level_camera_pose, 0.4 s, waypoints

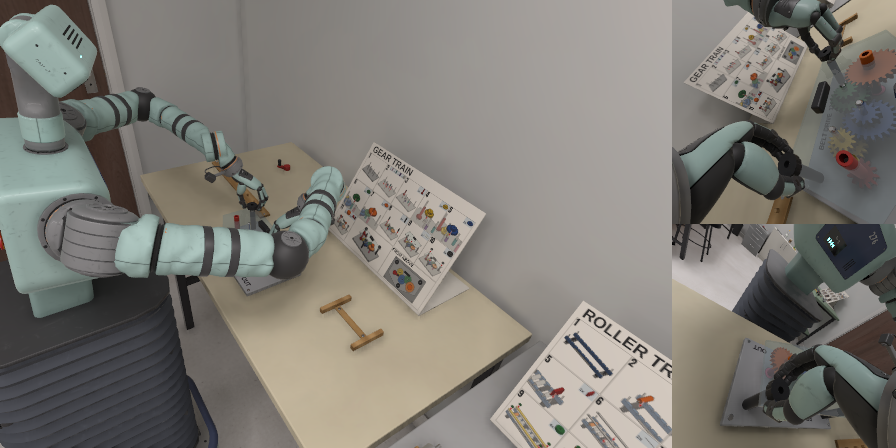R -77 710 873, -1 100 0, -100 -1 -8, 27, tips 13 19 104, 21 58 105, 6 60 105. L -197 712 1047, -2 100 0, -100 -2 -2, 28, tips 12 -19 105, 20 -60 105, 5 -60 105. Base. Camera 807, 4 59 81, 100 -7 0
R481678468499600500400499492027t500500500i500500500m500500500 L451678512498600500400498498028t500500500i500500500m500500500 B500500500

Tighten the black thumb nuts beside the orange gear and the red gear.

R481677468500600499404500472007t502519495i498490497m499492497 L451677512501600500403501477008t502480494i499510497m500509497
